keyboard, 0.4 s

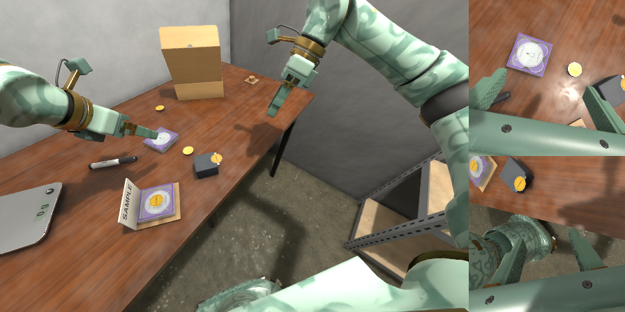R 102 248 353, -40 89 -23, 24 35 90, 58. L -258 277 304, 21 81 55, 93 0 -36, 104. Base. Camera 424, 0 79 61, 100 0 0

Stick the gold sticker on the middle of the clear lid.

B 20 -65 12.2
